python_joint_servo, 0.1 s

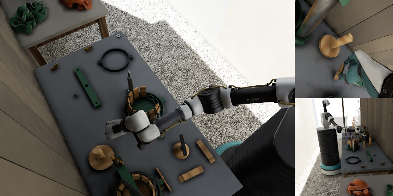R joints 19 50 61 19 -55 14, 421 -726 89, -19 -29 -94, 84 -55 0, 12, tips 15 27 124, 15 66 125, 7 44 70, -10 41 62, -21 40 56. Torso joints 348. Base. Camera 621 -375 1104, -38 -30 -87, -60 80 -1
arm.servo_j([0.330, 0.880, 1.066, 0.339, -0.967, 0.243])
arm.gripper.move(0.012)
arm.move_thumb(0.015, 0.027, 0.124)
arm.move_index(0.015, 0.066, 0.125)
arm.move_middle(0.007, 0.044, 0.070)
arm.move_ring(-0.010, 0.041, 0.062)
arm.move_little(-0.021, 0.040, 0.056)
torso.move(0.348)
base.move(0.000, 0.000, 0.000)

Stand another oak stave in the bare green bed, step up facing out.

arm.servo_j([0.334, 0.932, 1.136, 0.400, -1.047, 0.266])
arm.gripper.move(0.000)
arm.move_thumb(0.016, 0.039, 0.121)
arm.move_index(0.016, 0.055, 0.122)
arm.move_middle(0.007, 0.044, 0.067)
arm.move_ring(-0.011, 0.041, 0.059)
arm.move_little(-0.020, 0.041, 0.054)
